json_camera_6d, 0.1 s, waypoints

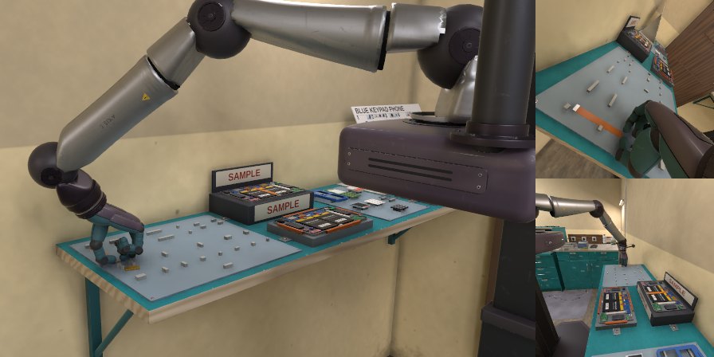R -281 163 912, -3 98 21, 73 -13 68, 1, tips 18 34 106, 19 57 108, 6 43 73, -10 40 64, -21 40 58. Base. Camera 355, 3 -98 -21
{"arm": {"position": [-0.281, 0.163, 0.912], "rotation": [-0.688, -0.175, 0.704, 0.725, -0.127, 0.677], "gripper": 0.001, "thumb": [0.018, 0.034, 0.106], "index": [0.019, 0.057, 0.108], "middle": [0.006, 0.043, 0.073], "ring": [-0.010, 0.040, 0.064], "little": [-0.021, 0.040, 0.058]}, "base": [0.000, 0.000, 0.000]}

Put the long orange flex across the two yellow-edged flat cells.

{"arm": {"position": [-0.281, 0.153, 0.910], "rotation": [-0.696, -0.174, 0.697, 0.718, -0.129, 0.684], "gripper": 0.001, "thumb": [0.018, 0.038, 0.104], "index": [0.019, 0.054, 0.107], "middle": [0.006, 0.043, 0.069], "ring": [-0.010, 0.040, 0.062], "little": [-0.021, 0.040, 0.055]}, "base": [0.000, 0.000, 0.000]}
